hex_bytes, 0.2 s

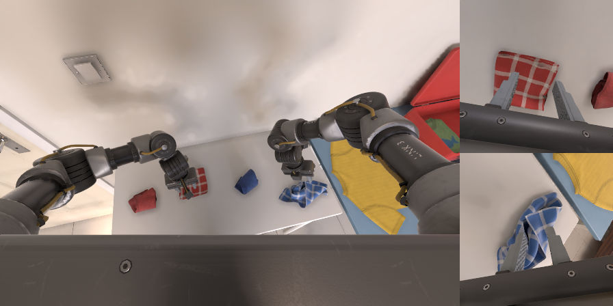R 309 771 324, 52 85 -10, 79 -53 -31, 32. L -176 779 288, 0 100 0, -96 0 -26, 54. Base. Head 0 60. Camera 1621, 0 87 50, 100 0 0

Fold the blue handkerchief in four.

7E279484E6FD860722BCD80080080080080080082D800800800800800
